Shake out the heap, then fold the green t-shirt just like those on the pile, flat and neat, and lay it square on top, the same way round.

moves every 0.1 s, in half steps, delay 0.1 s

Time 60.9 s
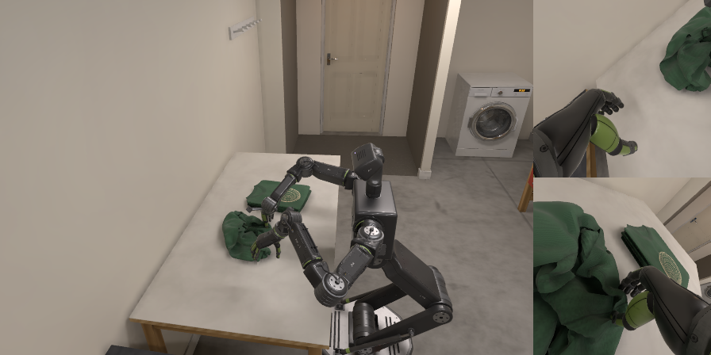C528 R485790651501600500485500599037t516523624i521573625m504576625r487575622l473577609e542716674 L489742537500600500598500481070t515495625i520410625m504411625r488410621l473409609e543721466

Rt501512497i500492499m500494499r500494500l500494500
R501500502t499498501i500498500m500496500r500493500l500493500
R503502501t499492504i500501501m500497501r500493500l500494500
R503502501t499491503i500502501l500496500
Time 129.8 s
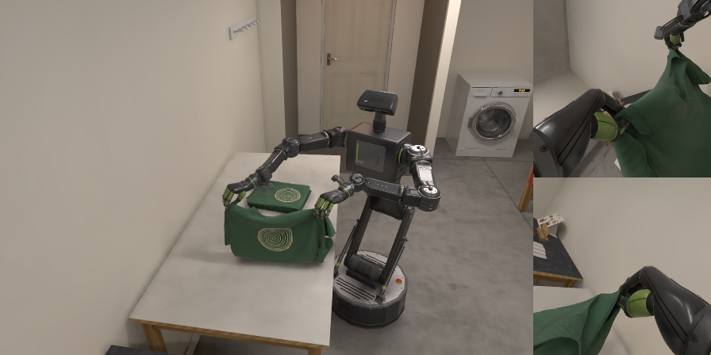C528 R448715586449578465436438455000t518550621i520560627m504550623r487549622l473551609e523690683 L545719569449579466566561544000t517453621i523441627m505445625r487451622l472449609e658704568

R504498511 L504498509 B503502500
R505498513 L504496511 B504503500
R506496515 L505496513 B505503500
R506496515 L506496515 B506504500
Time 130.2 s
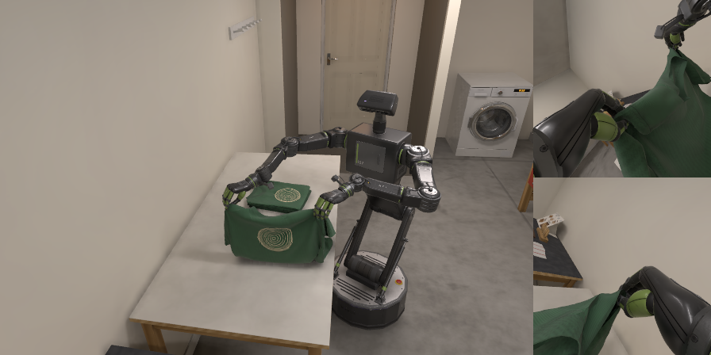C528 R448715586449578464436438455000t518550621i520560627m504550623r487549622l473551609e522690684 L545719569449579466566561544000t517453621i523441627m505445625r487451622l472449609e658704566

R506498515 L505498518 B507504500
R507498519 L505498518 B508505500
R506498521 L505498519 B509505500
R507498523 L507498523 B509505500
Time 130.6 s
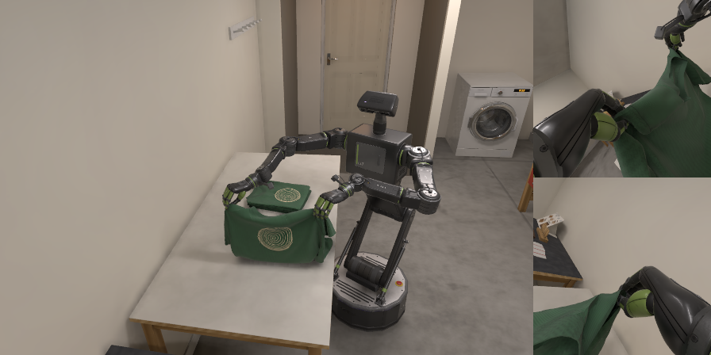C528 R448715586449578465436438455000t518550621i520560627m504550623r487549622l473551609e519689685 L545719569449579466566561544000t517453621i523441627m505445625r487451622l472449609e656704563

R507496523 L507498523 B510506500
R506496528 L508498527e494494500 B511507500
R507496525 L509498524e494494500 B511507499
R508496527 L508498527 B511507500
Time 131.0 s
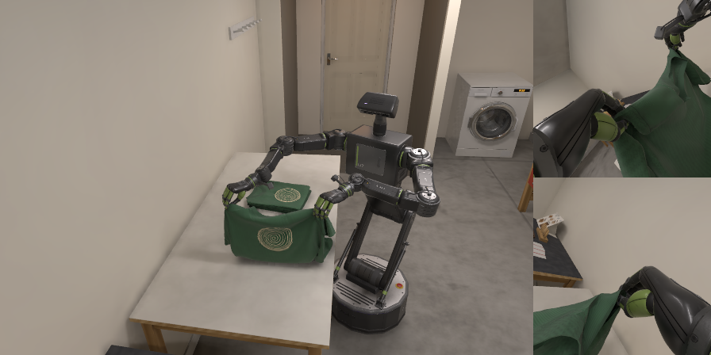C528 R448715586449578464436438455000t518550621i520560627m504550623r487549622l473551609e516689686 L545719569449579466566561544000t517453621i523441627m505445625r487451622l472449609e654704558

R509496529 L507496529 B512507500
R510498531 L507496529 B513507500
R507498529 L507498529 B513508500
R507498529 L509498529 B513508500
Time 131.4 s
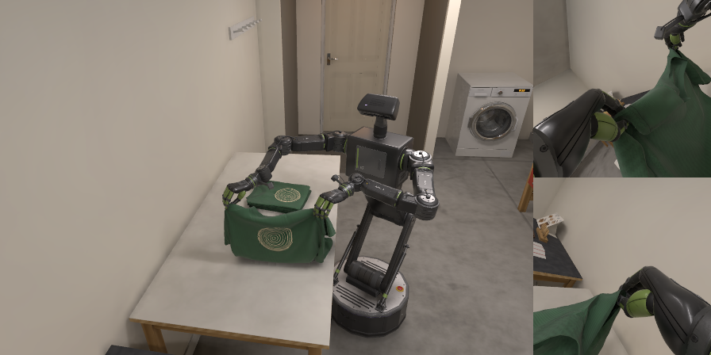C528 R448715587449578464436438455000t518550621i520560627m504550623r487549622l473551609e513689687 L545719570449579466566561544000t517453621i523441627m505445625r487451622l472449609e650704553

R510496532 L510498532 B514508500
R510496532 L510498532 B514508499
R509498533 L509498533 B514509499
R509498533 L509498533 B515509500
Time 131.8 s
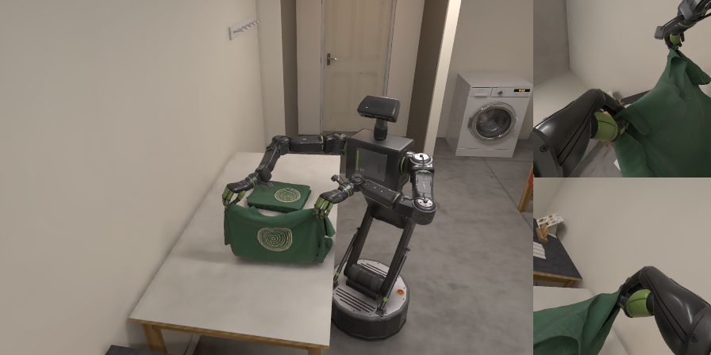C528 R448715587449578465436438455000t518550621i520560627m504550623r487549622l473551609e511689688 L545719570449579466566561544000t517453621i523441627m505445625r487451622l472449609e645705547

R509496533 L511496534e481498507 B515509500
R510496531 L510498531e481496507 B515509500
R510498532 L509498533e479498508 B514509500
R511498534 L511498534e479500508 B514508500
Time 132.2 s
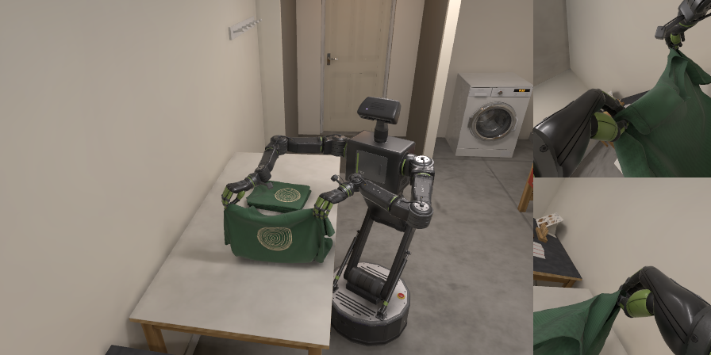C528 R448715586449578465436438455000t518550621i520560627m504550623r487549622l473551609e509689688 L545719569449579466566561544000t517453621i523441627m505445625r487451622l472449609e640705541

R509496535 L510496532 B514508500
R509496535 L509498533 B515509500
R508496531 L508498531 B514509500
R508496527 L511498528 B514508500
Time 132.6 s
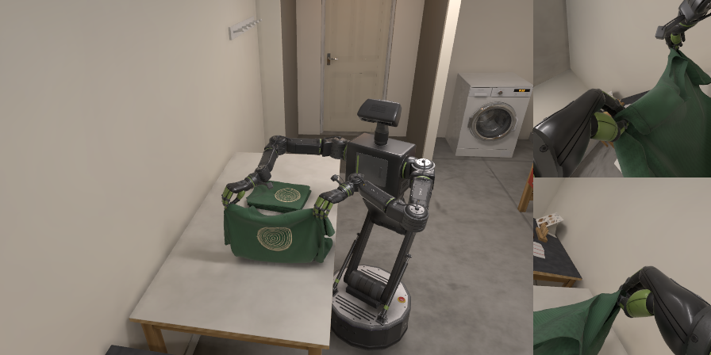C528 R448715587449578464436438455000t518550621i520560627m504550623r487549622l473551609e508689689 L545719570449579466566561544000t517453621i523441627m505445625r487451622l472449609e633705536

R509496529 L510498531 B513508500
R509496533 L508498531 B513508499
R509496529 L509498529 B513507499
R508496527 L511498528 B512507500
